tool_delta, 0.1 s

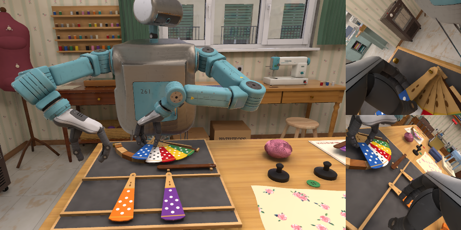R -226 282 525, 0 100 -1, 100 0 4, 42, tips 15 18 125, 21 75 126, 4 76 125. L -95 346 738, -2 100 -8, 97 0 -25, 26, tips 15 -23 125, 22 -62 125, 4 -65 126. Base. Camera 385, 0 30 95, 100 1 0

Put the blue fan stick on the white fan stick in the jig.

R500500500500500500501t500500500i500500500m500500500 L500500500500500500497t500500500 B500500500
